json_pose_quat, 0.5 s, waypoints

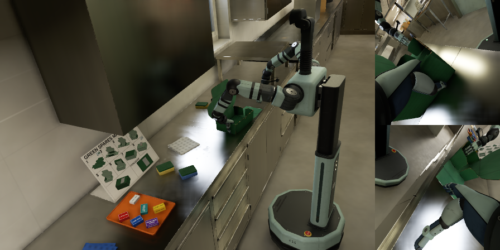R 455 -339 941, -1 -17 -99, 9 98 -17, 81, tips 12 -31 89, 18 110 90, 3 110 91, -11 111 88. L 477 165 915, -1 -3 -100, 19 98 -3, 3, tips 14 -31 104, 18 -47 104, 3 -46 104, -11 -44 102. Base. Camera -450 1673 1975, 57 -66 -48, -80 -59 -14
{"right": {"position": [0.455, -0.339, 0.941], "rotation": [0.003, -0.046, -0.995, 0.083], "gripper": 0.081, "thumb": [0.012, -0.031, 0.089], "index": [0.018, 0.110, 0.090], "middle": [0.003, 0.110, 0.091], "ring": [-0.011, 0.111, 0.088]}, "left": {"position": [0.477, 0.165, 0.915], "rotation": [0.006, -0.095, -0.995, 0.015], "gripper": 0.003, "thumb": [0.014, -0.031, 0.104], "index": [0.018, -0.047, 0.104], "middle": [0.003, -0.046, 0.104], "ring": [-0.011, -0.044, 0.102]}, "base": [0.000, 0.000, 0.000]}

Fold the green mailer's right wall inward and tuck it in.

{"right": {"position": [0.464, -0.333, 0.934], "rotation": [0.002, -0.037, -0.996, 0.082], "thumb": [0.013, -0.031, 0.089], "index": [0.017, 0.110, 0.090]}, "left": {"position": [0.477, 0.165, 0.914], "rotation": [0.005, -0.095, -0.994, 0.058], "gripper": 0.000, "thumb": [0.018, -0.066, 0.083], "index": [0.016, -0.026, 0.093], "middle": [0.004, -0.036, 0.099], "ring": [-0.010, -0.037, 0.099]}}
